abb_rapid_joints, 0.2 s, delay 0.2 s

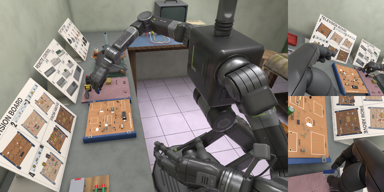R joints 100 55 -117 100 70 -29 -2, 552 -249 83, 28 -20 -94, 60 80 0, 6, tips 15 31 125, 16 59 126, 7 43 69, -10 41 62, -21 40 56. L joints -22 37 61 122 122 -78 29, 276 351 281, 9 -96 -27, -99 -8 -7, 96, tips 15 12 123, 21 -106 124, 4 -106 125, -13 -107 122, -28 -104 102. Torso joints 265. Base. Camera 414 658 685, -11 -79 -60, -99 15 -1
T_ROB_R: MoveAbsJ [99.7,55.1,-116.5,99.6,69.6,-29.1,-2.2], vmax, fine, tool0;
T_ROB_R: g_MoveTo 5.5;
T_ROB_R: Set_thumb [15.0,30.8,124.8];
T_ROB_R: Set_index [15.9,59.3,126.1];
T_ROB_R: Set_middle [6.6,43.4,69.1];
T_ROB_R: Set_ring [-9.6,40.6,61.9];
T_ROB_R: Set_little [-21.1,40.2,55.8];
T_ROB_L: MoveAbsJ [-22.1,36.7,60.8,122.1,121.5,-78.2,28.6], vmax, fine, tool0;
T_ROB_L: g_MoveTo 96.0;
T_ROB_L: Set_thumb [15.0,12.0,123.1];
T_ROB_L: Set_index [21.1,-105.7,124.2];
T_ROB_L: Set_middle [4.0,-106.2,125.3];
T_ROB_L: Set_ring [-12.6,-106.9,121.5];
T_ROB_L: Set_little [-28.1,-104.4,102.2];
Set_torso [264.8];
Set_base [0.0,0.0,0.0];

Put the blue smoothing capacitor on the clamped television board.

T_ROB_R: MoveAbsJ [94.1,50.5,-108.1,92.4,110.0,-33.4,-60.8], vmax, fine, tool0;
T_ROB_R: g_MoveTo 0.0;
T_ROB_R: Set_thumb [15.1,36.3,123.6];
T_ROB_R: Set_index [15.8,55.3,124.9];
T_ROB_R: Set_middle [6.6,43.3,68.9];
T_ROB_R: Set_ring [-9.6,40.6,62.5];
T_ROB_R: Set_little [-20.8,40.3,55.8];
T_ROB_L: Set_thumb [15.0,11.9,123.1];
T_ROB_L: Set_index [21.1,-105.6,124.2];
